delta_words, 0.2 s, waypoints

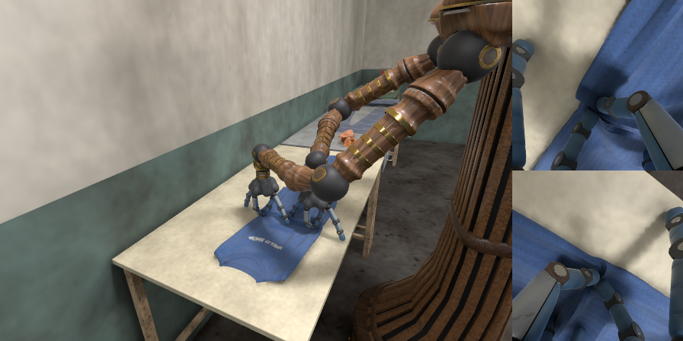R 200 675 982, 0 100 0, -69 0 -72, 0, tips 0 -10 174, 122 0 174, 0 8 173, -122 0 175. L 1 673 1101, 0 100 0, 70 0 72, 2, tips 0 12 175, 118 0 176, -1 -10 174, -127 0 172. Base. Camera 1492, -2 39 92, 100 6 0

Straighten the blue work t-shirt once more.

R right 0t500515490i496500502m500478483r501500501 L right 0 close 2t500483488i498500501m501526480r502500501
